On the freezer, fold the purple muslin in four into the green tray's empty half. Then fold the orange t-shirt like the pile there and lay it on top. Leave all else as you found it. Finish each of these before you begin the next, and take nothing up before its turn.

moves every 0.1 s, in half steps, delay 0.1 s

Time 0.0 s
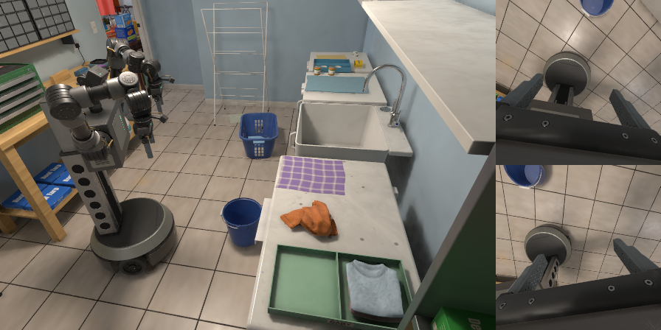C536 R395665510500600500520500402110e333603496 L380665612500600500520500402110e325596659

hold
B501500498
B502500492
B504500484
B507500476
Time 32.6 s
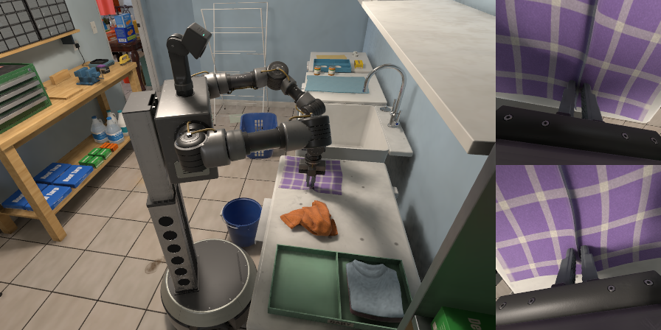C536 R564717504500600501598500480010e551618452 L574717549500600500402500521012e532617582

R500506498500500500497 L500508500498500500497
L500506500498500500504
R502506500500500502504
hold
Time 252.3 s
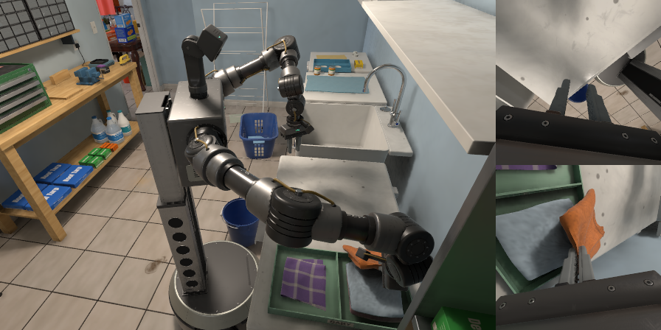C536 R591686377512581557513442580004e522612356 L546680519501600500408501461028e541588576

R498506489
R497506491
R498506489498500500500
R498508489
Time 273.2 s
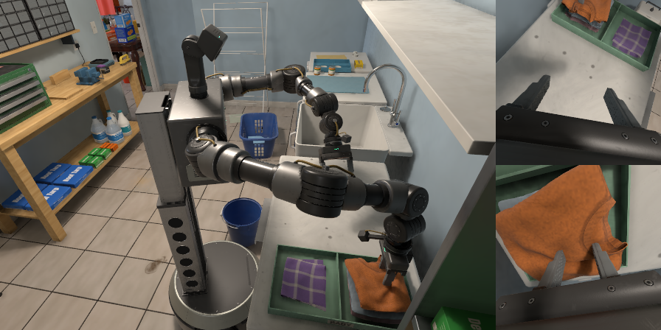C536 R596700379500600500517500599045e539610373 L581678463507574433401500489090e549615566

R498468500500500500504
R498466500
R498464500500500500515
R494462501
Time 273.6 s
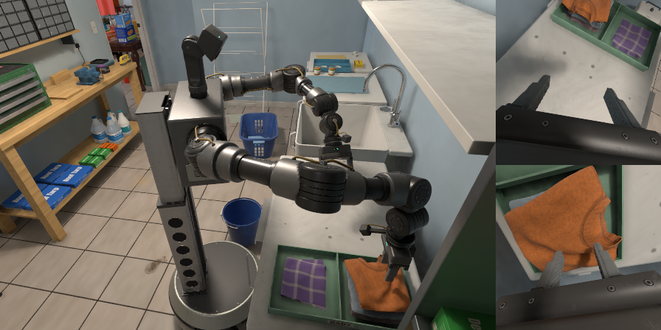C536 R596694379500600500517500599056e538607373 L581678463507574433401500489090e549615566

R489458502500500500513
R483456503
R477452502500500500512
R471450501
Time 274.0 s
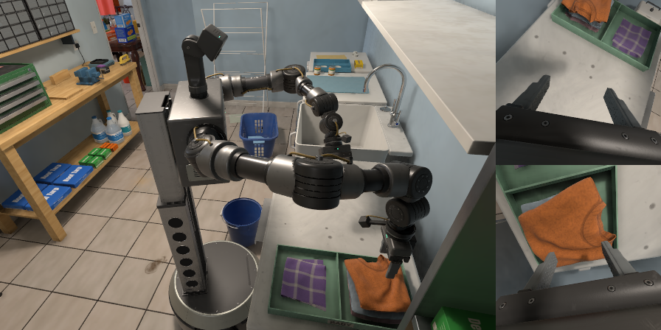C536 R594686379500600500517500599081e536602371 L581678463507574433401500489090e549615566

R465448502500500500512
R461444503e467460482
R459442503500500502512e462452485
R455438502e461446489
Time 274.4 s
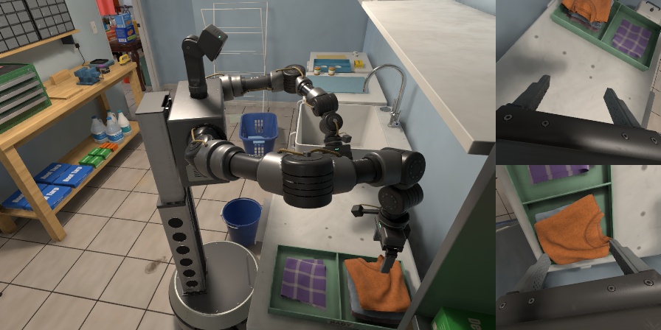C536 R588677379500600500517500599098e529596367 L581678463507574433401500489090e549615566

R457442503e460456487
R469462503e473472491
hold
hold
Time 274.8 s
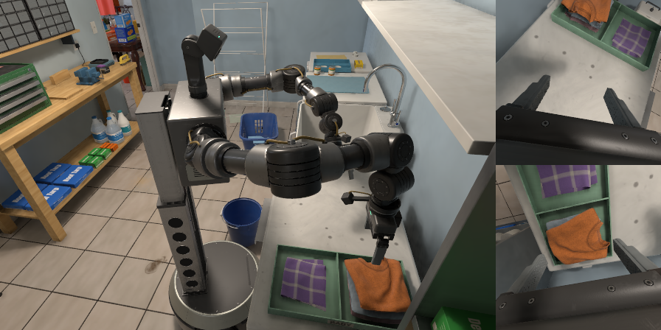C536 R580666380500600500517500599110e522588365 L581678464507574433401500489090e549615566

hold
hold
R514510490498500498488
R528520479499502494476
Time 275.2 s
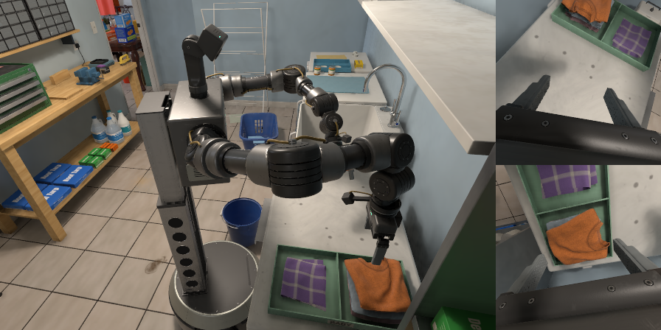C536 R580666380499600500517501599110e522588365 L581678463507574433401500489090e549615566

R538528470499502494500
R540530470499500494477
R540530470499500494500
R537528472499500494488
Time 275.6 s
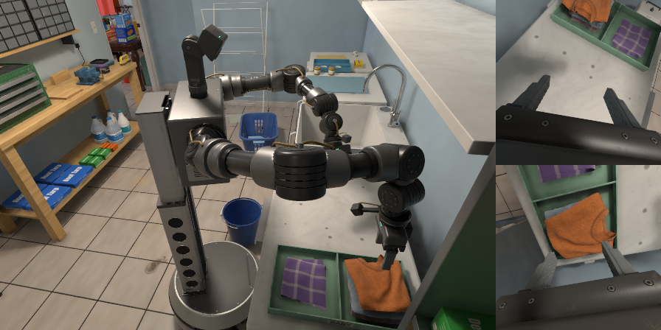C536 R587671375503600499517500599074e525591366 L581678463507574433401500489090e549615566

R535528472499500492500
R537528472497500491488
R537530472497500493500
R537526474499500494500e519528507
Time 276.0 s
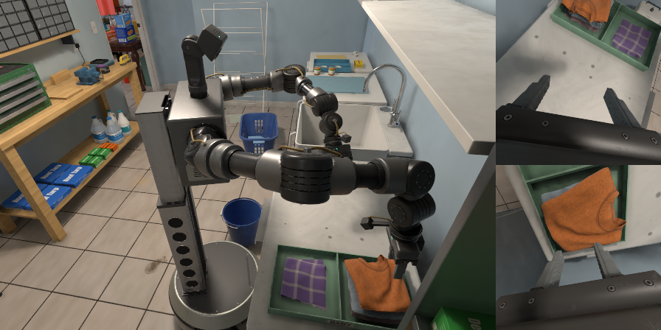C536 R595677368508600498517501598050e529595367 L581678463508574433401500489090e549615566

R523516484e512524502
R509506494
hold
hold
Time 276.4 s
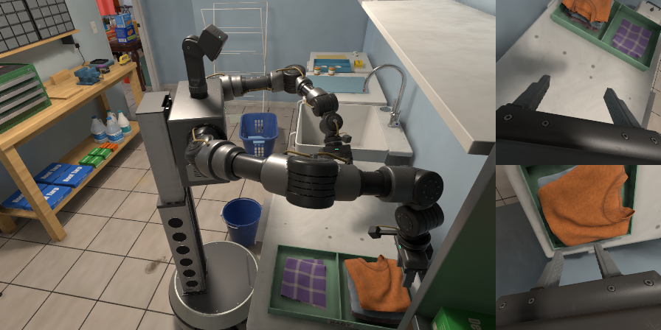C536 R599680365510599498517500599050e532599368 L581678463507574433401500489090e549615566

hold
hold
R502516500500510502500
R504532501501518504500
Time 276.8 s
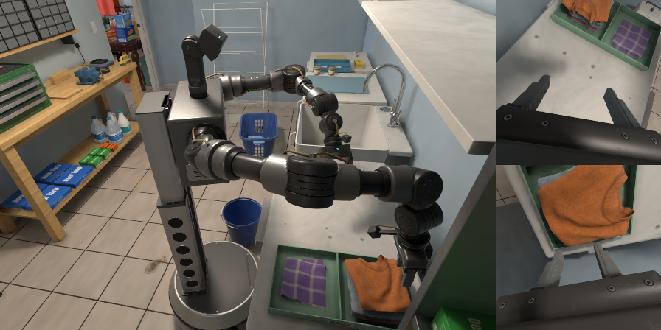C536 R599680365510599498517500599050e532599368 L581678463507574433401500489090e549615566

R506542503503524507500
R508542503503524505500
R506542503503526505500
R504540501503524505500
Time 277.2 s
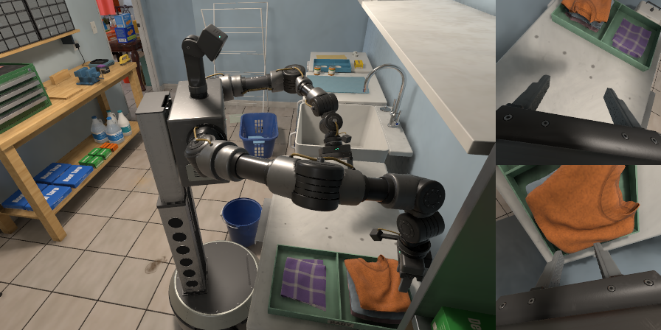C536 R600689366506600498533500594050e536603371 L581678463507574433401500489090e549615566

R504524501501514504500
R502510502
hold
hold
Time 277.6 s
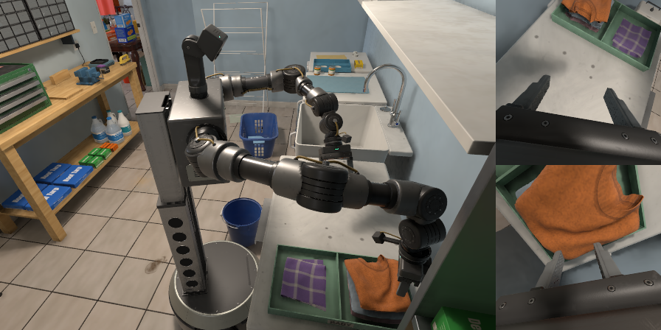C536 R601693366503600499541500591050e539607374 L581678463507574433401500489090e549615566

hold
hold
hold
R500504500
R500508500
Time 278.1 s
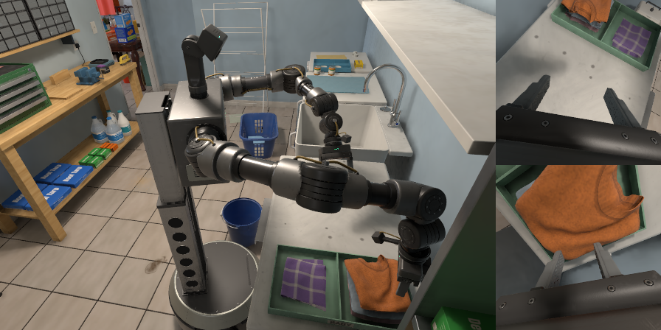C536 R601693366503600499541500591050e539607374 L581678463507574433401500489090e549615566

R500512500500502500500
R500512500
R500512500
R498512500
